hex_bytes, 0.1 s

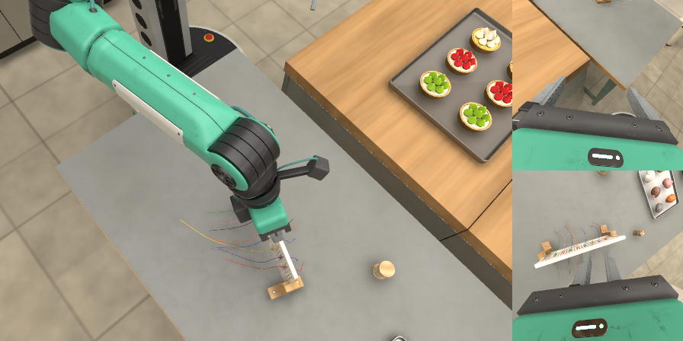R 75 626 157, 29 93 -22, 27 -30 -91, 24. L 134 693 756, -17 65 -74, -98 -4 19, 110. Camera 828, 6 92 39, 100 -7 0

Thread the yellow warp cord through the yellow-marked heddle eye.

8807EA8207DB7207B4C947FE7FB7FF800800800000
